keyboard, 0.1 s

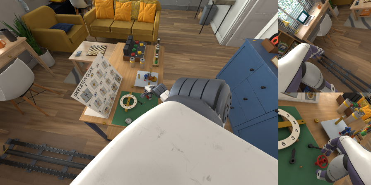R 71 716 471, 0 100 0, -36 0 93, 45, tips 15 16 124, 24 77 125, 6 77 125, -10 40 66, -22 39 60. L -477 245 113, 0 100 0, 78 0 -62, 96, tips 15 12 123, 21 -106 124, 4 -106 125, -13 -107 122, -28 -104 102. Base. Head -52 55. Camera 767, 0 82 57, 100 0 0

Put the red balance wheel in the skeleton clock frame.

R> x2 thumb 0 3 0 index 0 -2 0 middle 0 -3 0
